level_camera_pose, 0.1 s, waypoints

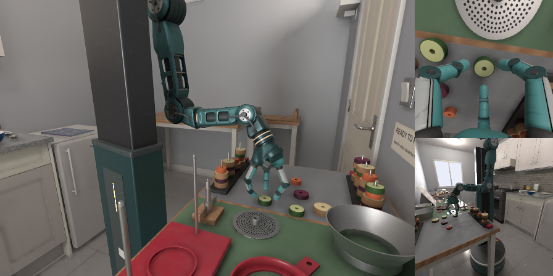R 175 333 619, 0 100 0, -70 0 72, 55, tips 0 -36 152, 31 18 152, -31 18 152. Base. Camera 1231, 0 25 97, 100 2 0
R544583405500600500430500572055t500500500i500500500m500500500 B500500500

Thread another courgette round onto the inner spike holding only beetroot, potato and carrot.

R544583405500600500430500572054t500501500m501499500
